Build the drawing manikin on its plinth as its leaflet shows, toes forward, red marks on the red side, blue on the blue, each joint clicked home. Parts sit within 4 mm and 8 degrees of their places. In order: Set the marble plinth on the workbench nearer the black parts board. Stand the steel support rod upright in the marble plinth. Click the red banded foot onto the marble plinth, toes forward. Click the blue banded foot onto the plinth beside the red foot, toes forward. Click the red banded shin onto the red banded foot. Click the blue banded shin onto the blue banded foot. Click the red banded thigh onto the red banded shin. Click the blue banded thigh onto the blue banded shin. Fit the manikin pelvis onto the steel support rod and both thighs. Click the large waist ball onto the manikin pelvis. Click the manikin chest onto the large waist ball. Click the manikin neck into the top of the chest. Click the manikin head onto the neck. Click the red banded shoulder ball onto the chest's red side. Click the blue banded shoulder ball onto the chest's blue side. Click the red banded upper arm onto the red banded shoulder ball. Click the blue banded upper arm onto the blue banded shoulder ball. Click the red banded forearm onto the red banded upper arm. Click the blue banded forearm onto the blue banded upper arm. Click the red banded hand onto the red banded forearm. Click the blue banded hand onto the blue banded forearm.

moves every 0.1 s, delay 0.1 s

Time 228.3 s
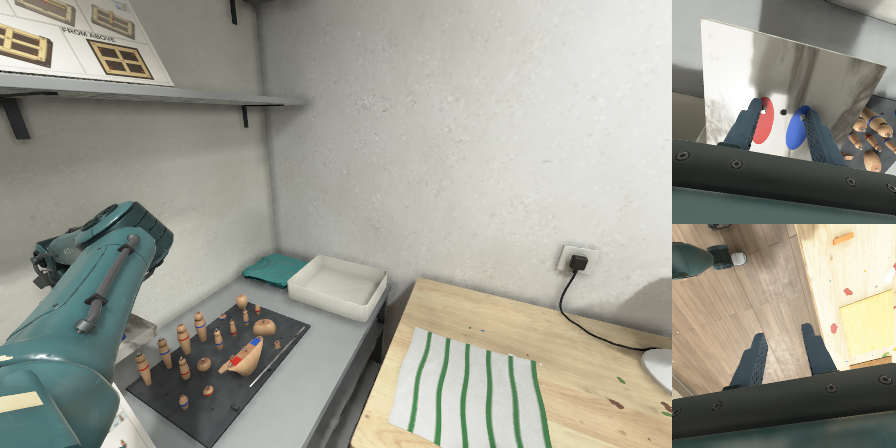C521 R609572264501600500554500584039e627522191 L372614374500600500544500590049e433536337 E532521

L533493516500501500500e523495506
L535494508e528490505
L537494500
L541494494
L543494486
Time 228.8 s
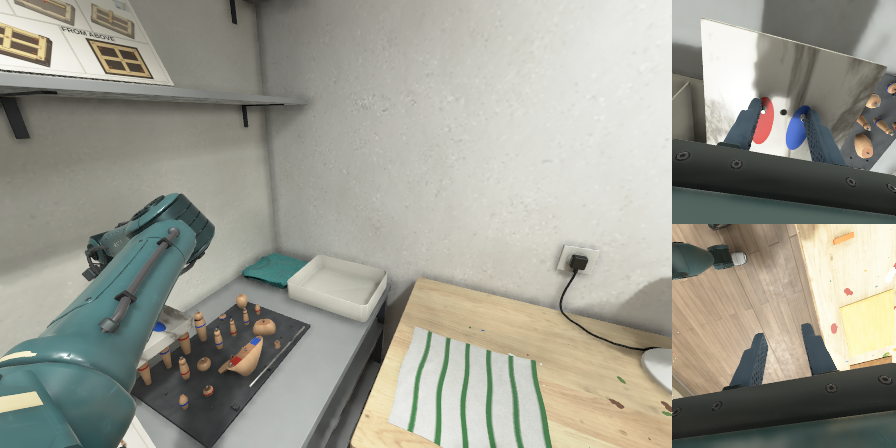C521 R608572264501600500554500584039e627522191 L390615379500600500545500589049e447534339 E532521

L544494481e541482498
L542495478e538482495
L543495477e537482492
L543495477e536484490
L543495478e535486488
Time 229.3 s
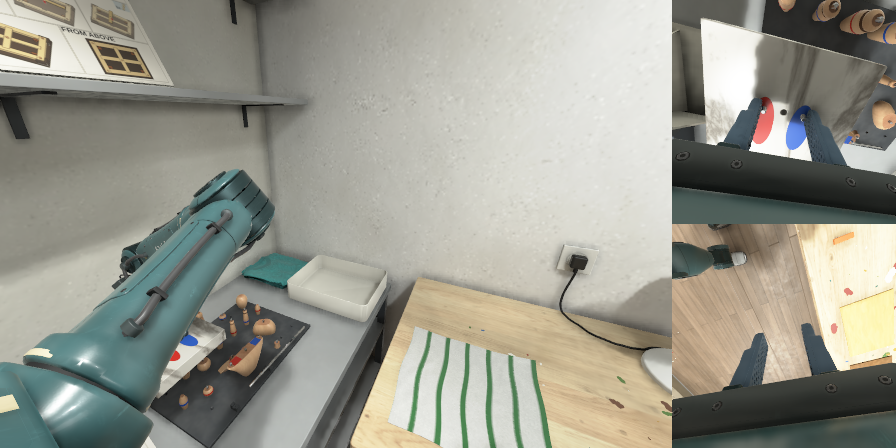C521 R608572264500600500554500584039e627522191 L413616369500600500545500589049e470525337 E532521

L544496478e534487486
L543497478e533488484
L543497478e531490483
L542497477e530490481
L543497478e531491478
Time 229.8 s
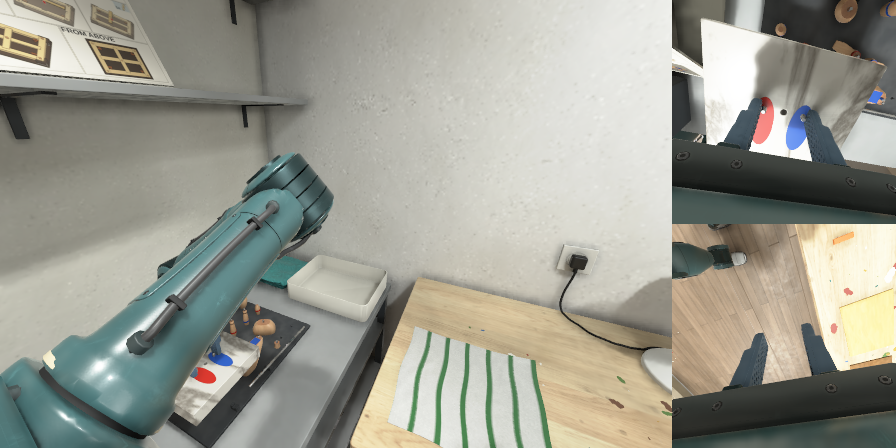C521 R608572264500600500554500584039e627522191 L439618356500600500545500589049e493518327 E532521

L543497478e529494477
L539498479e527496477
L536499481e523496478
L529503484e517499483
L523507488e512503489
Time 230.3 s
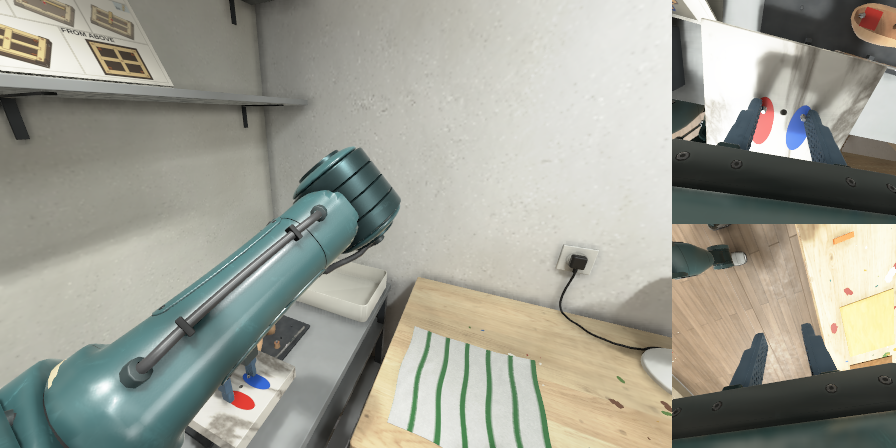C521 R608572264500600500554500584039e627522191 L458620347500600500545500589049e505517317 E532521

L516513491e507510496
L511517494e504509500
L505522496e500513506
L501525498e497517510
L499524499e495518511
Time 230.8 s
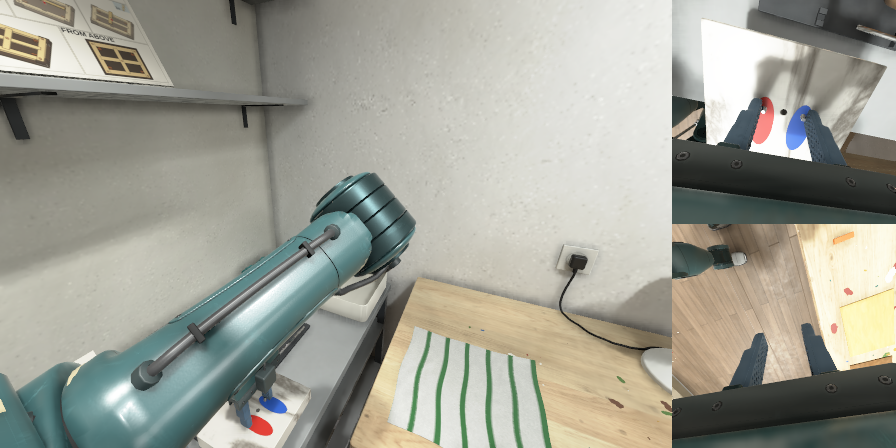C521 R608572264500600500554500584039e627522191 L464633343500600500545500589049e509523316 E532521

L499521500
L499514499
L500507498
L500500499
hold
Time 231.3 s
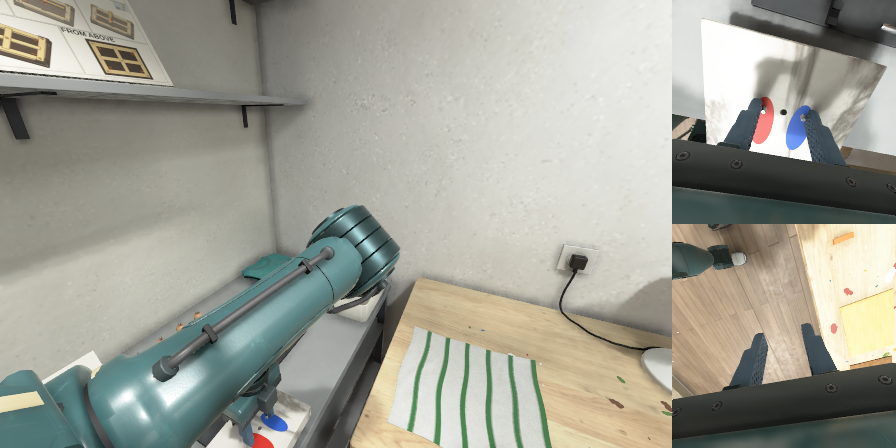C521 R608572264500600500554500584039e627522191 L464645343500600500545500589049e508532321 E532521

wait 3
L498497501
L495501502
L495503502
L497503501
L499502500
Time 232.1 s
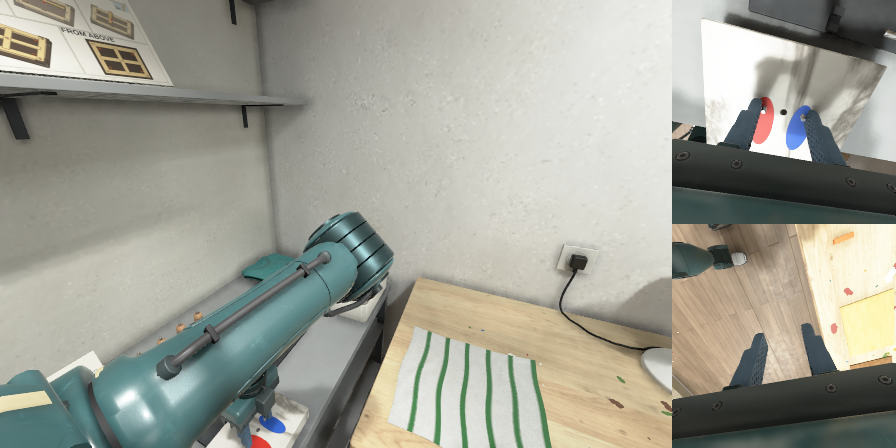C521 R608572264500600500554500584039e627522191 L462648344500600500545500589049e506535322 E532521

L500506499500500500516e501510500
L500503499e502507499
Le503503498
hold
hold
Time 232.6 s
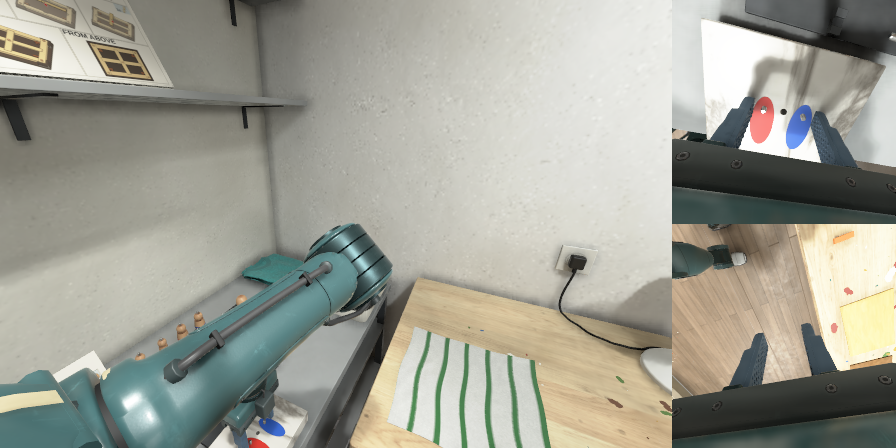C521 R608572264500600500554499584039e627522192 L461650345500600500545500589065e506539323 E532521

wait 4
L500501500
hold
hold
L500491499
L500478499
L498463499
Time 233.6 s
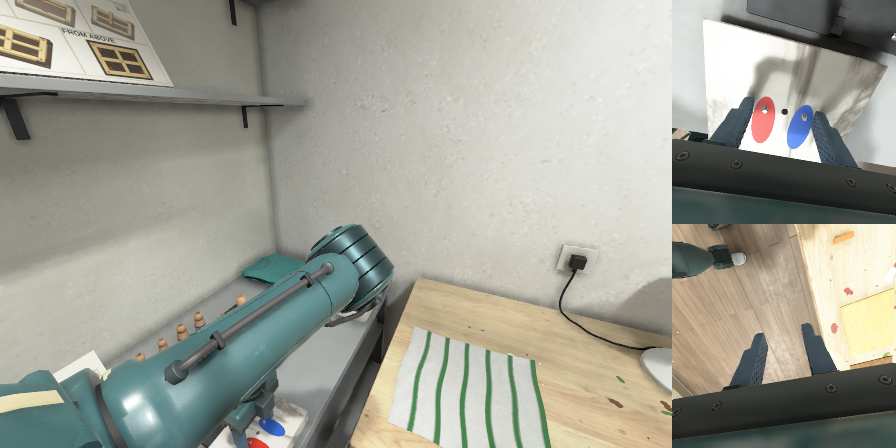C521 R608572264500600500554500584039e627522192 L461649344500600500545500589065e507538323 E532521

L494453499
L486450496e496463492
L477452492e491465495
L467457489e485470500
L461462487
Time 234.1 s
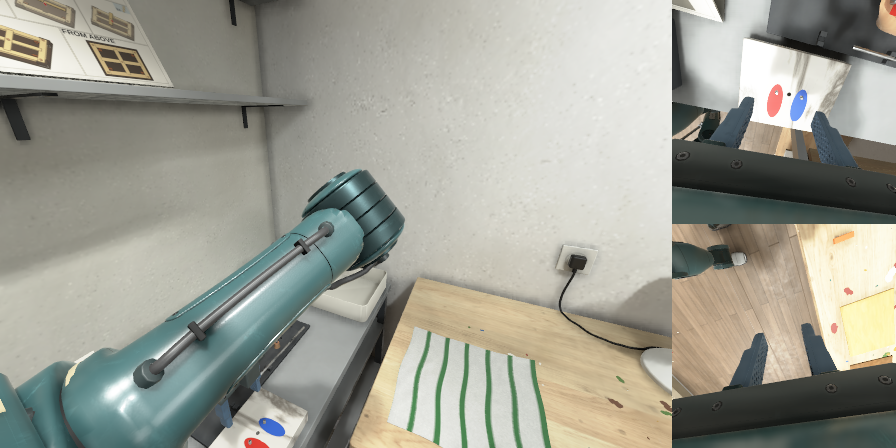C521 R608572264500600500554500584039e627522192 L456625343500600500545500589065e506520318 E532521

L459465486
L459466485
L457466485
L457466486
L459467486e473481503
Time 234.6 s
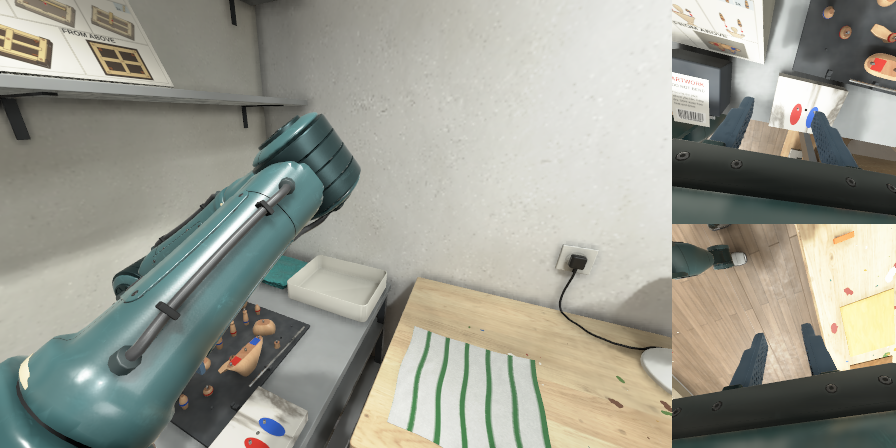C521 R608572264500600500554500584039e627522192 L434605335501600500545499589065e494508321 E532521

L463470487e474483502
L470476489e480488502
L479484493500501501500e487493501
L490493497e494497500
hold
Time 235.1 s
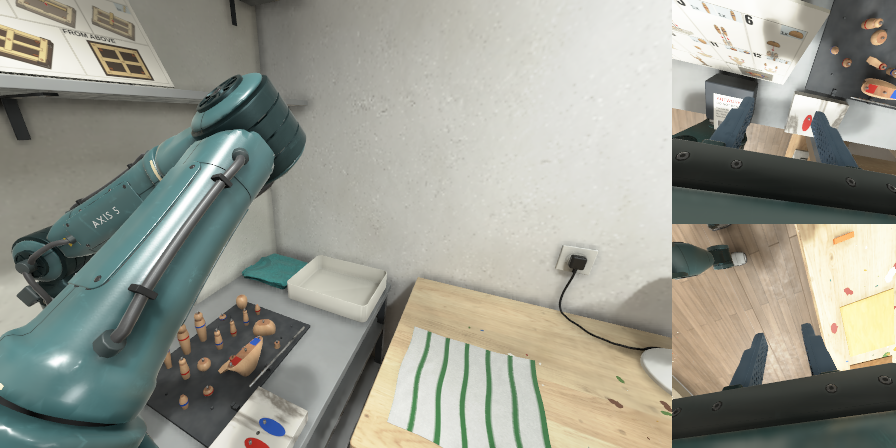C521 R608572264500600500554500584039e627522192 L415590329500600500546500589065e481500322 E532521

L500500500
hold
hold
hold
L500500501
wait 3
B500500502
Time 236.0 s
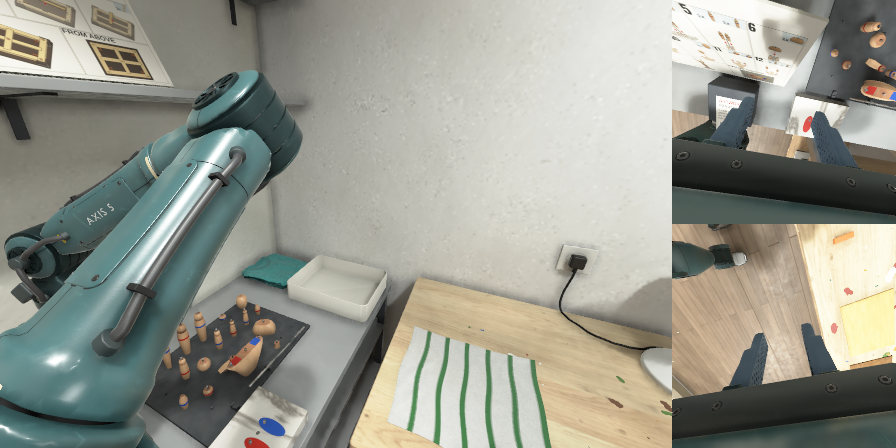C521 R608572264500600500554500584039e627522192 L415590329500600500546500589065e481500322 E532521

B500499508
B500497516
B501496525
L500499500 B501494533
B501493541
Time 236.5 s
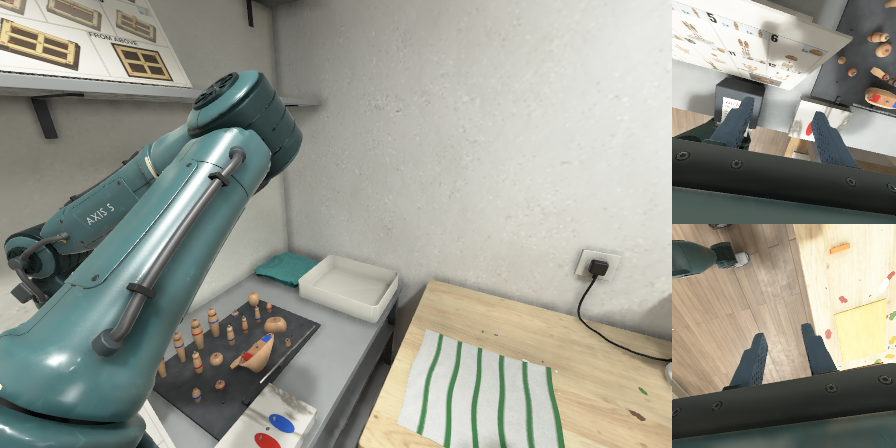C521 R608572264500600500554500584039e626522190 L415590329500600500546500589065e482500323 E532521

B501492549
L500500500 B502491555
B503490561
B503489567
B502489571
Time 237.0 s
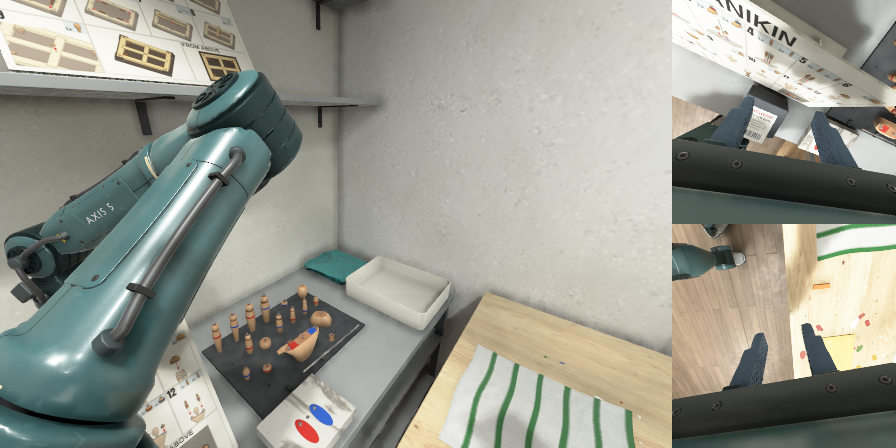C521 R608572264500600500554500584039e625522189 L415590329500600500546500589065e483500323 E532521

B502488574
B503487577
B503487580
B503487581
B503487582
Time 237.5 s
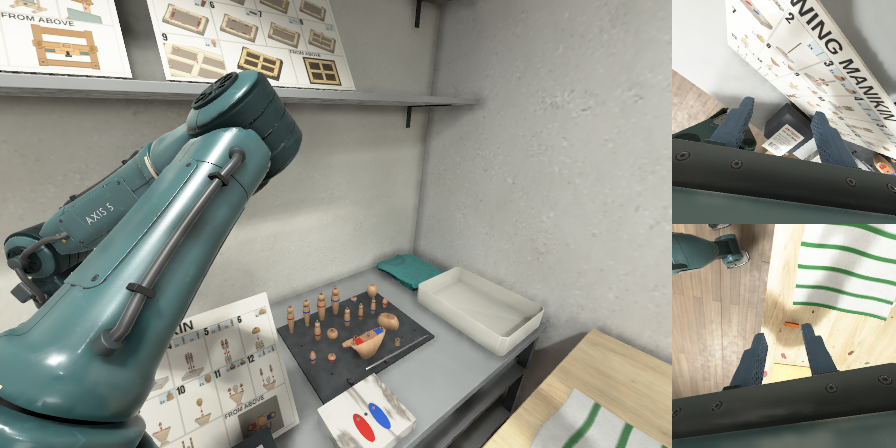C521 R608572264500600500554500584039e626522192 L415590329500600500546500589065e481500322 E532521

B504487582
B503487579
B503487577
B503488574
B503489568
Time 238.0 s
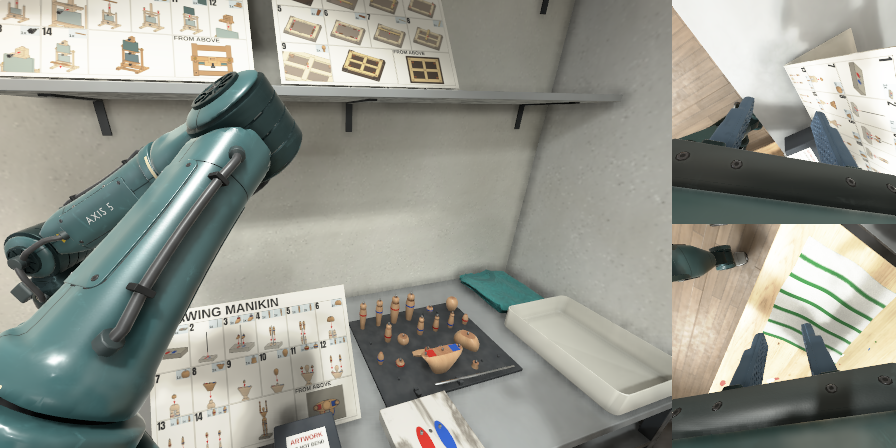C521 R608572264500600500554500584039e625522189 L415590329500600500546500589065e483500323 E532521

B502490564
B502491558
B502491552
B501492545
B501494538
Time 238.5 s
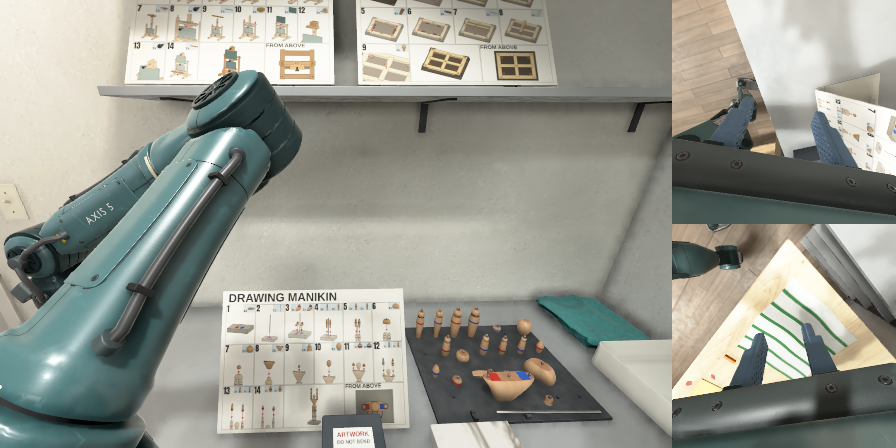C521 R608572264500600500554500584039e626522190 L415590329500600500546500589065e483500323 E532521

B501496530
B501497521
B500498513
B500498506
B504497509
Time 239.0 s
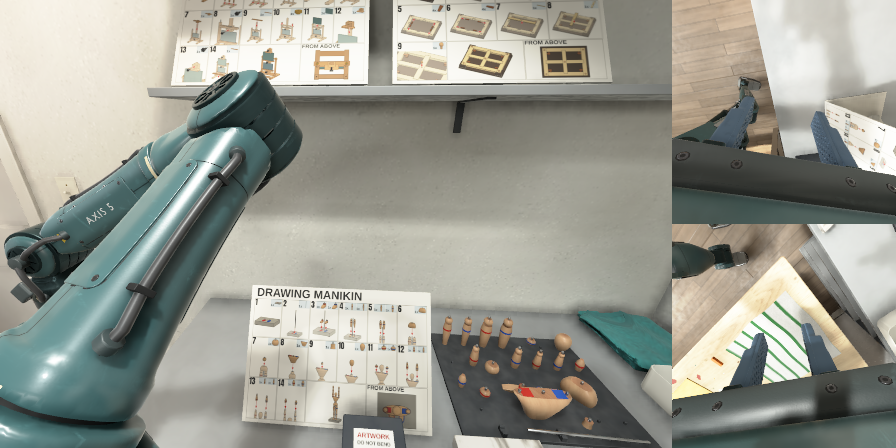C521 R608572264500600500554500584039e626522192 L415590329500600500546500589065e481500322 E532521

B510495521
B516492537
B522488550
B527486559
B531485566
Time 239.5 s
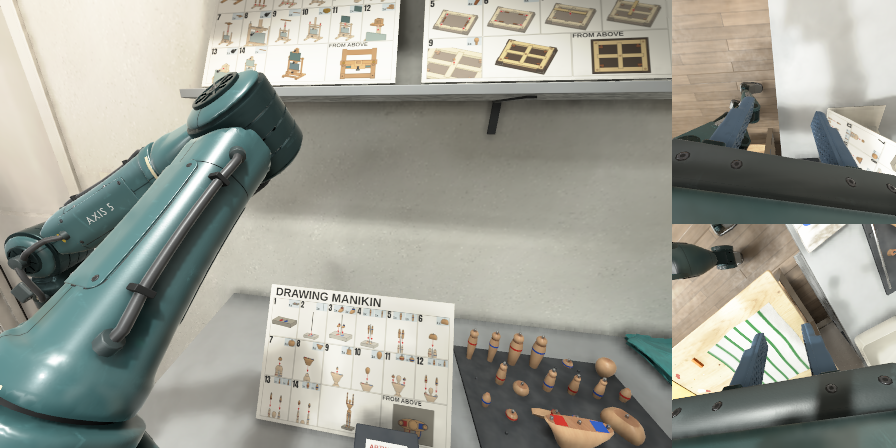C521 R608572264500600500554499584039e625522188 L415590329500600500546500589065e482500322 E532521

B532484571
B532484572
B531485569
B529486564
B525487557
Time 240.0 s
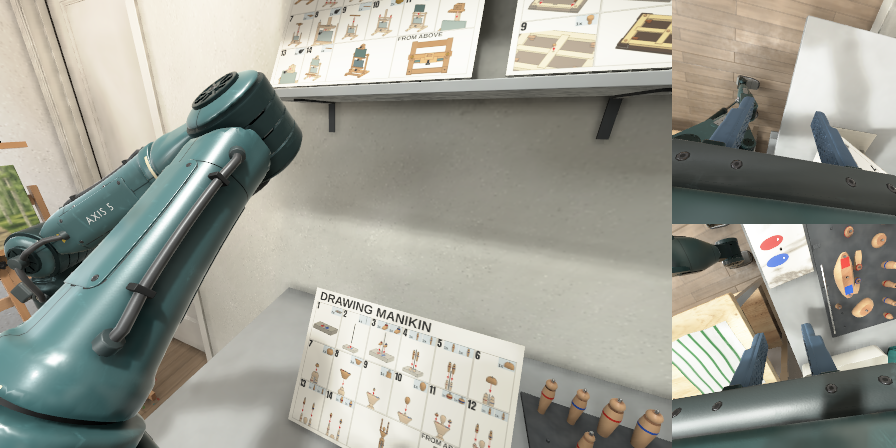C521 R608572264500600500554500584039e624522188 L415590329500600500546500589065e482500322 E532521

B520490546
B514493532
R499499499500500500500 B508496518
hold
hold
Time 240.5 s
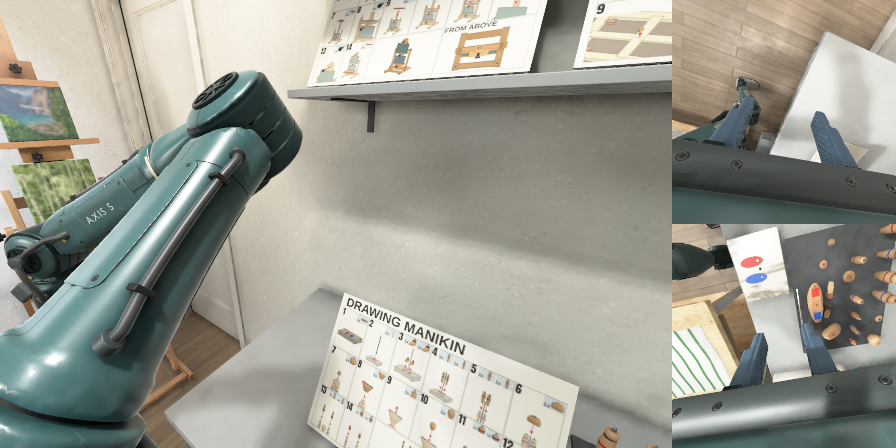C521 R608572264500600500554500584039e626522191 L415590329500600500546500589065e481500322 E532521

hold
hold
hold
hold
hold
hold
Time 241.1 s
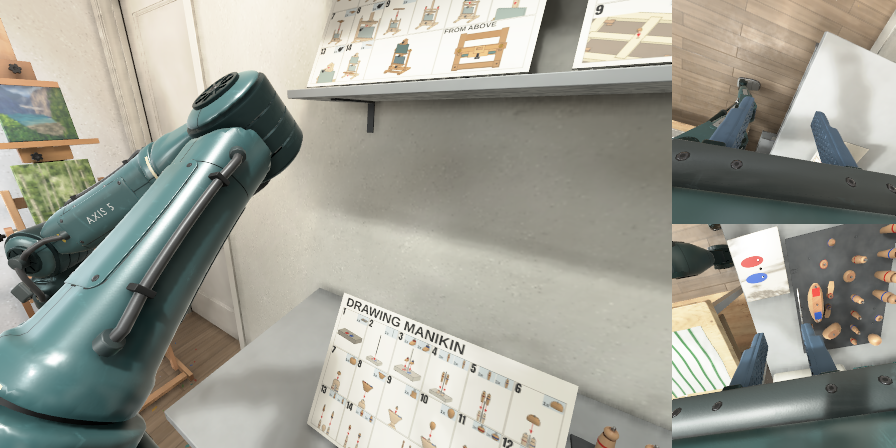C521 R608572264500600500554500584039e627522192 L415590329500600500546500589065e481500322 E532521

R500504500e500503500 L500503500e500503500
R500510500e500510500 L500510500e500510500
R500517500e500517500 L500517500e500517500
R500522500e500521500 L500523500e499521501
R500526500e501523500 L500526500e498523502
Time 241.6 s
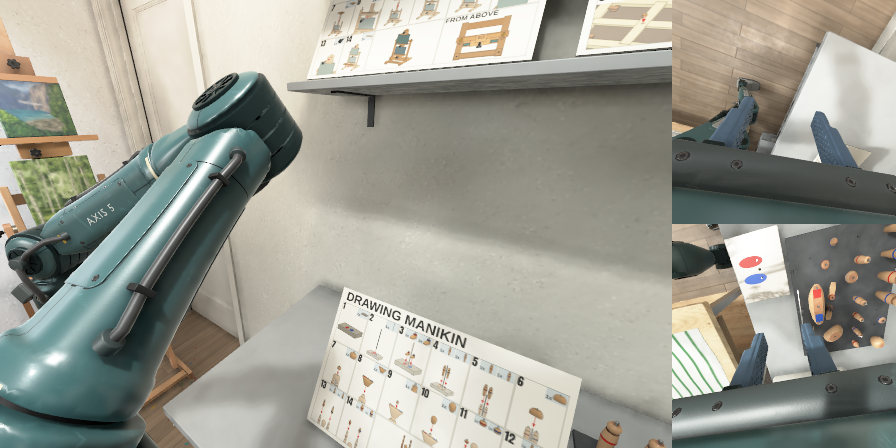C521 R608573264500600500554500584039e627521192 L415590329500600500546500589065e481499323 E532521

R500525500e501523500 L500525500e499522502
R500520500e500520500 L500520500e500520500
R500519500e500519500 L500519500e501520499
R500520500e500520500 L500520500e501520499
R500520500e500521500 L500520500e500520500
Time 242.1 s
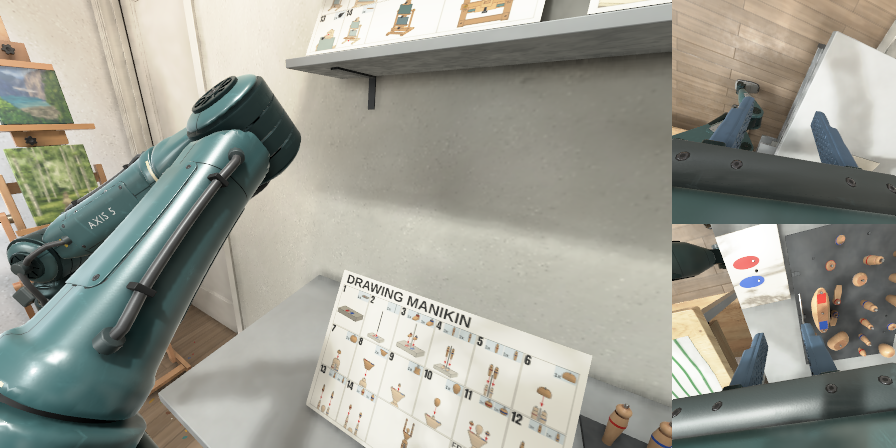C521 R608574264500600500554500584039e627521192 L415591329500600500546500589065e481500323 E532521

R501520500e500520500 L500520500e500520500
R501520500e500520500 L500520500e501520500
R500517500e500519500 L500517500e501519499
R499512500e499516500 L500511500e502516497
hold
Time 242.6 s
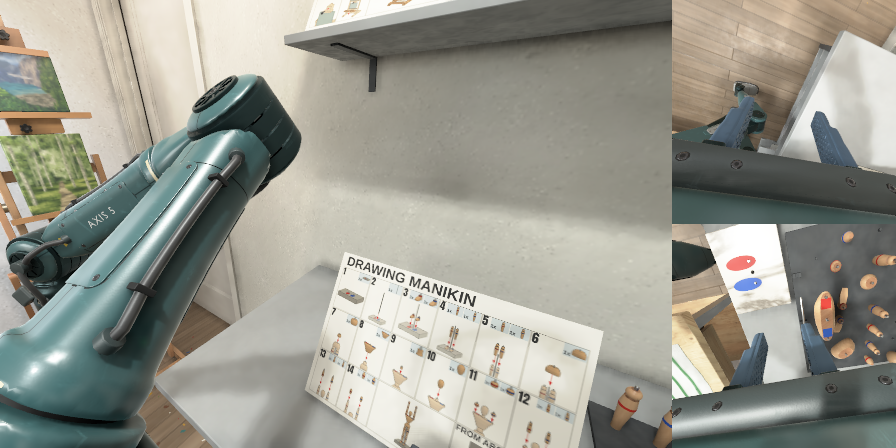C521 R608573264500600500554500584039e627521192 L415591329500600500546500589065e481500323 E532521

R500500500
hold
L500502500
hold
E498500
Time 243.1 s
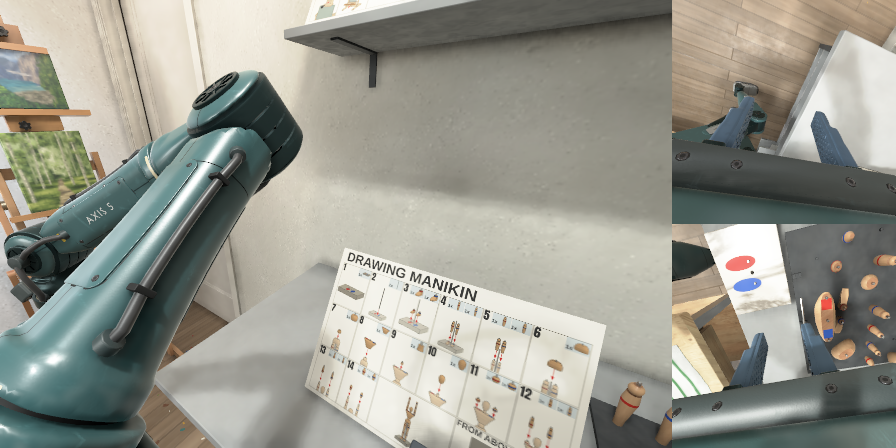C521 R608572264500600500554500584039e627522192 L415590329500600500546500589065e481500322 E532521

E483501
L500500500 E456503
E423505
E392507
E369508
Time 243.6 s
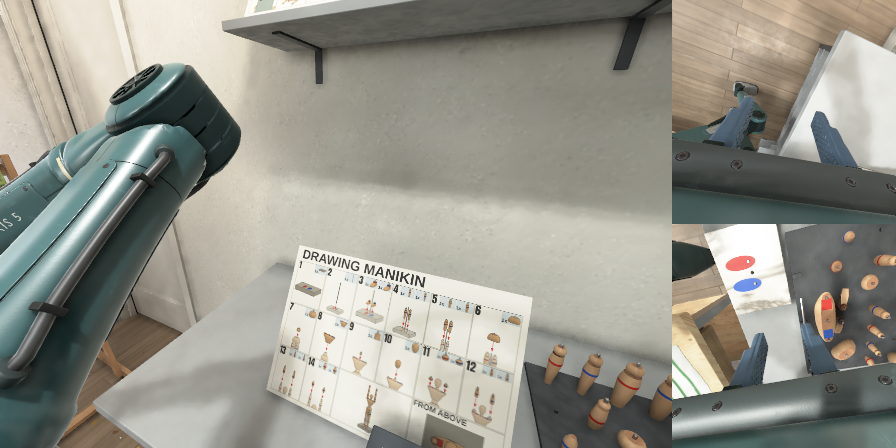C522 R598572286500600500535500594039e631521219 L396589308500600500526500597065e462500316 E520522

E354509
E351509
E358509
E377508
E404506
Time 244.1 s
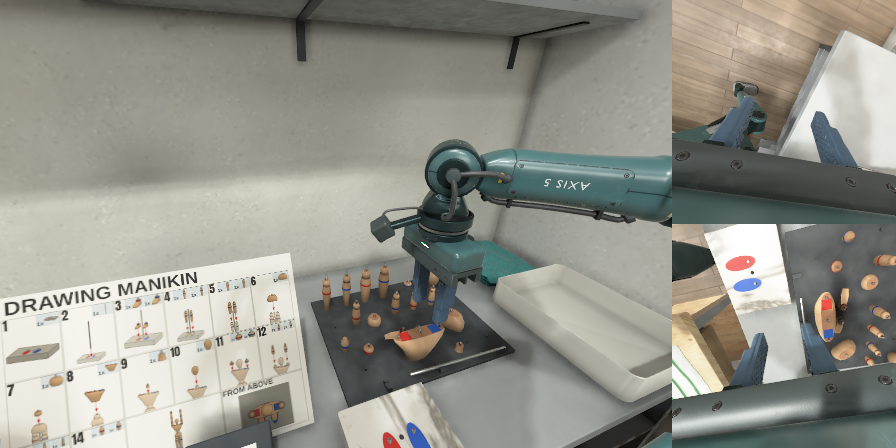C525 R531571337500600500460500592039e601520312 L370588212500600500451500587065e412499264 E476525

E439504
hold
hold
hold
hold
